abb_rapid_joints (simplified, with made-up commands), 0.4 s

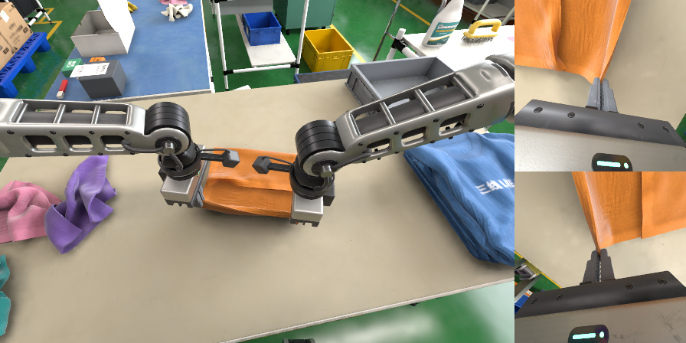R joints 93 27 -120 117 -103 64 11, 341 -87 71, 3 0 -100, 99 -14 3, 4. L joints 78 40 -101 113 -107 76 -22, 375 129 73, 2 0 -100, -99 14 -2, 3. Torso joints 453. Base. Head 0 53. Camera 114 0 518, 60 0 -80, 0 -100 0
T_ROB_R: MoveAbsJ [93.2,27.0,-120.0,116.9,-103.0,63.7,10.7], v10, fine, tool0;
T_ROB_R: g_MoveTo 4.2;
T_ROB_L: MoveAbsJ [77.7,39.5,-100.7,113.0,-107.2,76.5,-21.8], v10, fine, tool0;
T_ROB_L: g_MoveTo 2.8;
Set_torso [453.2];
Set_base [0.0,0.0,0.0];
Set_head [0.0,52.8];

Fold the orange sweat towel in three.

T_ROB_R: MoveAbsJ [96.2,28.4,-116.2,110.1,-92.2,66.6,-1.0], v150, fine, tool0;
T_ROB_R: g_MoveTo 6.3;
T_ROB_L: MoveAbsJ [81.3,36.3,-97.4,105.3,-100.0,80.2,-27.9], v150, fine, tool0;
T_ROB_L: g_MoveTo 0.0;
Set_base [0.1,0.0,0.0];
